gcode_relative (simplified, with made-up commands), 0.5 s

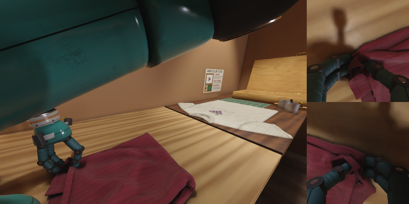R 279 155 20, 16 -16 -97, -69 69 -23, 21, tips 0 -20 146, 12 18 147, -12 18 147. L 464 266 20, 2 -18 -98, 10 -98 18, 25, tips 0 22 146, 12 -20 146, -12 -21 146. Base. Head 0 14. Camera 201 0 287, 97 0 -24, 0 -100 0

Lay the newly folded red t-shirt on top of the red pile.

T1 G91 G1 X3.7 Y-4.4 Z0.0 A-4.9 B-4.7 C0.1 S0.0
T1 M100 (thumb) 0.0 7.3 0.1
T1 M100 (index) 0.0 -7.1 0.3
T1 M100 (middle) 0.0 -7.0 0.3
T2 G91 G1 X0.4 Y-4.9 Z1.1 A-3.6 B-0.1 C0.0 S9.0
T2 M100 (thumb) 0.0 -6.8 0.2
T2 M100 (index) 0.0 6.1 0.2
T2 M100 (middle) 0.0 5.2 0.3
